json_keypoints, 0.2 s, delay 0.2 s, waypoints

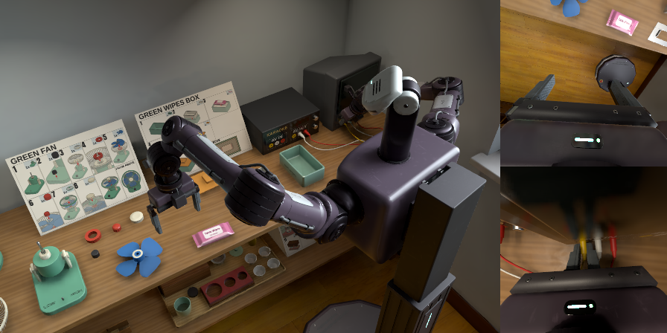R 618 -481 49, 51 -4 -86, -4 -100 1, 11. L 362 468 354, 0 0 -100, 0 -100 0, 110. Base. Camera -414 777 1254, 60 -43 -67, -62 -78 -5
{"right": {"points": [556.1, -476.9, 152.3, 618.4, -465.5, 49.2, 617.0, -496.9, 49.7]}, "left": {"points": [362.4, 468.2, 473.9, 362.0, 403.0, 354.0, 361.9, 533.0, 353.8]}, "base": [0.0, 0.0, 0.000]}

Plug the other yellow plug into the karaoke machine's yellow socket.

{"right": {"points": [551.6, -476.3, 153.1, 615.2, -461.4, 50.6, 613.4, -500.0, 51.2]}, "left": {"points": [361.3, 468.6, 474.0, 361.1, 403.4, 354.1, 361.0, 533.4, 353.9]}, "base": [-0.3, 0.1, -0.001]}
